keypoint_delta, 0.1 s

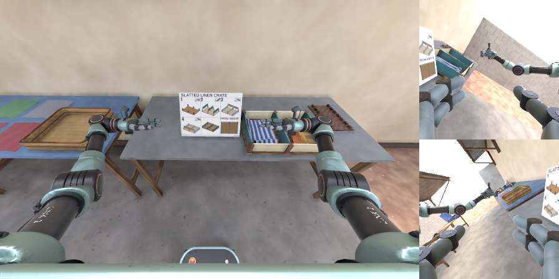R 255 421 462, -100 0 0, 0 50 86, 69, tips 0 -44 145, 12 43 147, -12 43 147. L -248 421 463, 100 0 0, 0 -50 -87, 69, tips 0 44 145, 12 -43 146, -12 -43 147. Base. Head 0 48. Camera 746, 0 75 67, 100 0 0

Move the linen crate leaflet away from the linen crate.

R500498498500499495500503503t500499500i500500500m500500500 L500498498500499495500503503t500500500i500499500m500500500
